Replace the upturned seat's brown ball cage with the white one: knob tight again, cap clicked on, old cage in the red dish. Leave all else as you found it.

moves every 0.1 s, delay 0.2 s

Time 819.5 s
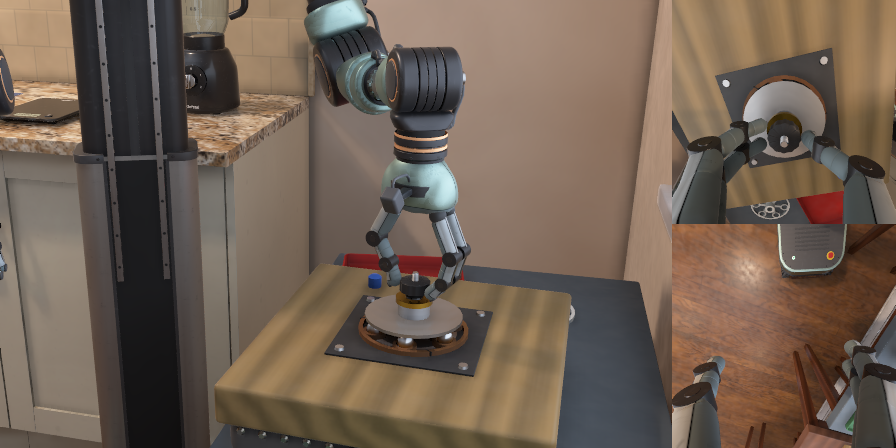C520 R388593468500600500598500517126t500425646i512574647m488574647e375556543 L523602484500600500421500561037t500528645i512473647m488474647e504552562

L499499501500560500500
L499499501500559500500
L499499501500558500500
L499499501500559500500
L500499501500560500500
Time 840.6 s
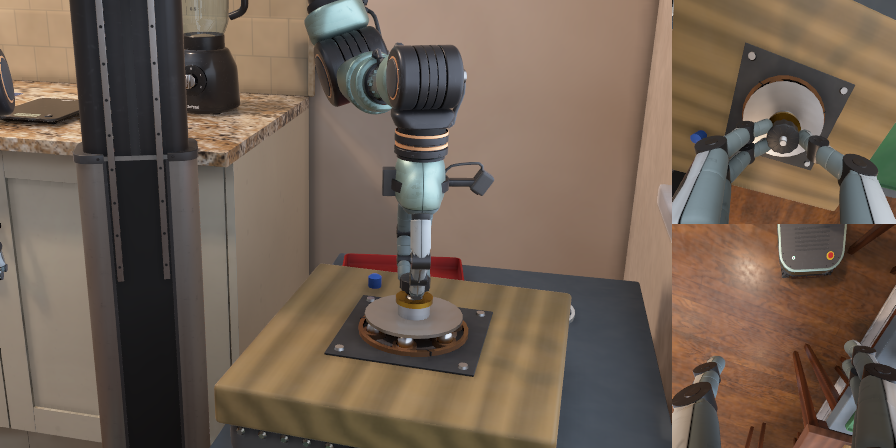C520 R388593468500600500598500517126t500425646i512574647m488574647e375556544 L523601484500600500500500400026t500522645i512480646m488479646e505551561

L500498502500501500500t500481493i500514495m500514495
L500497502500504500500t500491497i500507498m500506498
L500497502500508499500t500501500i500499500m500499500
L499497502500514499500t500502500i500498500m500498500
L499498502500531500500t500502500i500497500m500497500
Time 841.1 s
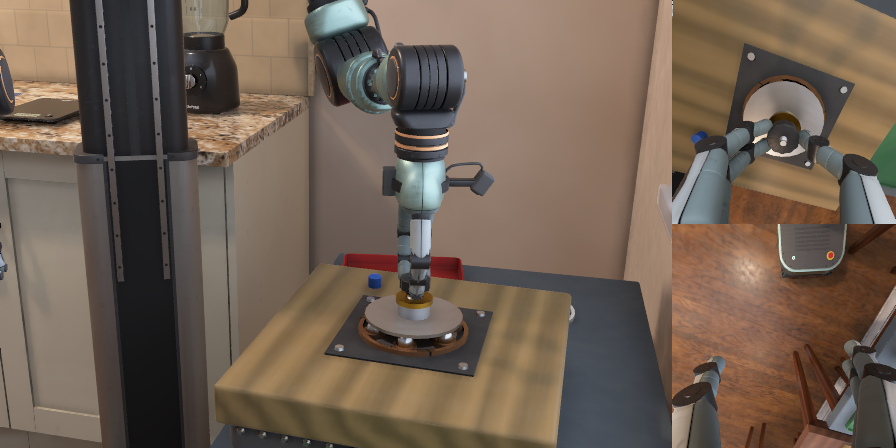C520 R388593468500600500598500517126t500425646i512574647m488574647e375556544 L523601484500600500497500400026t500523645i512479646m488479646e505551561

L499499501500548500500t500503500i500496500m500496500
L500499501500558500500
L499499501500559500500
L499499501500560500500i500498500
L499500501500561500500m500499500
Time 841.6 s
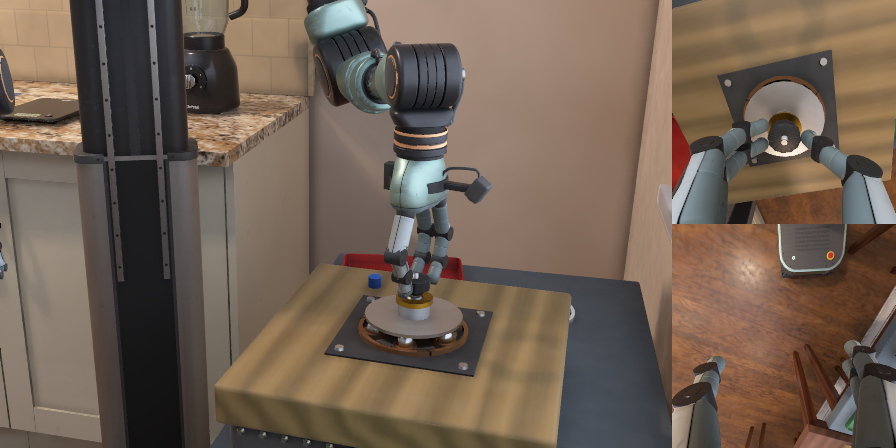C520 R388593468500600500598500517126t500425646i512574647m488574647e375556544 L523601484501600500439500421036t500528646i512475647m488475646e504551561

L500500501500561500500
L500499501500559500500
L499499501500558500500
L499499501500559500500
L499499501500560500500
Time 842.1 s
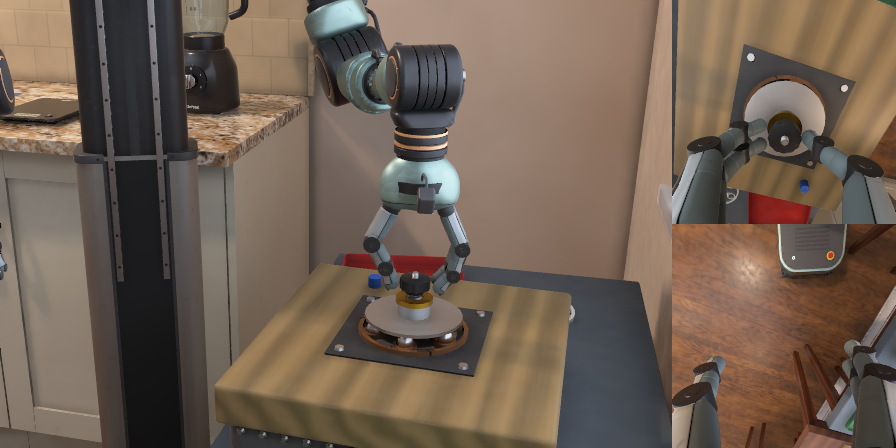C520 R388593468500600500598500517126t500425646i512574647m488574647e375556543 L523601484500600500401500515038t500528646i512473647m488474646e505552562

L499499501500556500500
L499499501500537500500
L499499501500514500500
hold
hold
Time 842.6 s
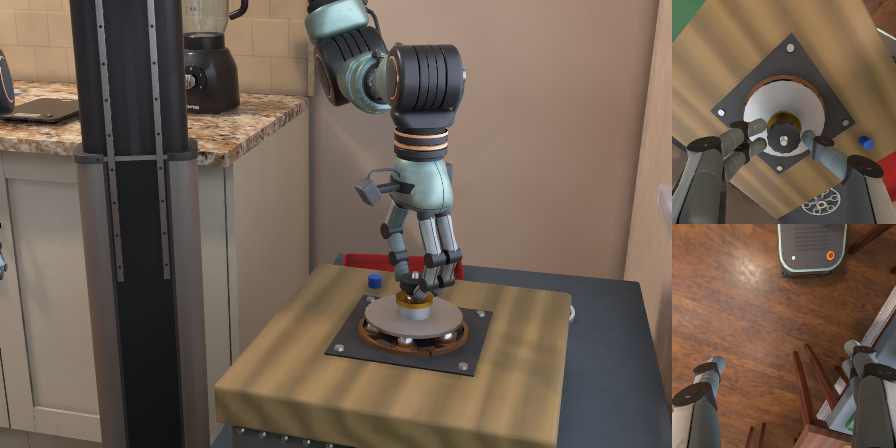C520 R388593468500600500598500517126t500425646i512574647m488574647e375556543 L523601484500600500452500588038t500528646i512473647m488473646e505552562

L500499501500499500500t500495500i500504500m500504500
L500499501500498500500t500494500i500505500m500505500
L500499501500497500500t500494500i500505500
L499499501500496500500t500499500i500505500m500505500
L499499500500493500500t500493498i500504499m500503499
L499499500500486500500t500485495i500509497m500509497
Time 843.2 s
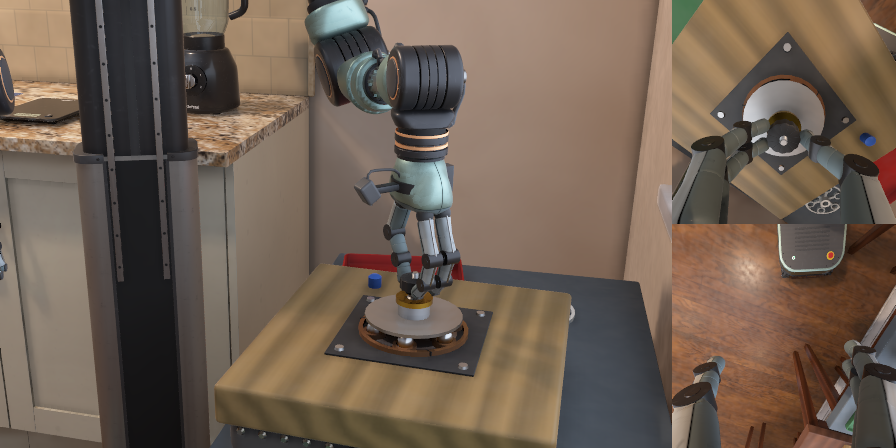C520 R388593468500600500598500517126t500425646i512574647m488574647e375556543 L523601484500600500452500588030t500524646i512477647m488477646e505551562

L499498501500469500500t500477491i500515495m500514495
L499498501500452500500t500478491i500515495m500514495
L500498500500442500500t500477491i500516495m500516495
L500497500499441500500i500517494
L500497500499440499500
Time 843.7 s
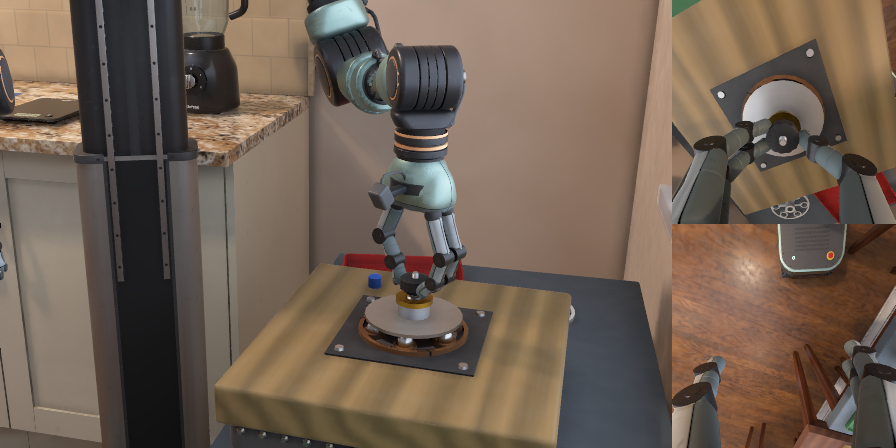C520 R388593468500600500598500517126t500425646i512574647m488574647e375556543 L523601484500600500421500561026t500522646i512479646m488479646e505552562

L501497500500441499500m500515495
L501497501500441500500
L501497501500441500500
L501497501500441500500
L501497501500440499500
